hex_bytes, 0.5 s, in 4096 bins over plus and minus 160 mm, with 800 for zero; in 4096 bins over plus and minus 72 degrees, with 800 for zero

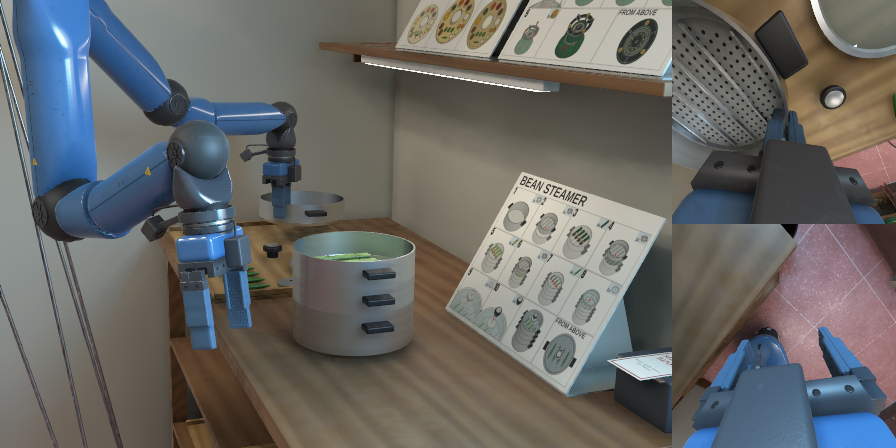R -137 388 1082, 13 98 -12, -32 -7 -95, 94. L -124 465 2114, 0 100 0, -45 0 -90, 9. Base. Camera 559, 0 23 97, 100 -1 0

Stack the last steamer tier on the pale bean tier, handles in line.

800800800800800800000A9CB9947B800800800FFF800800800
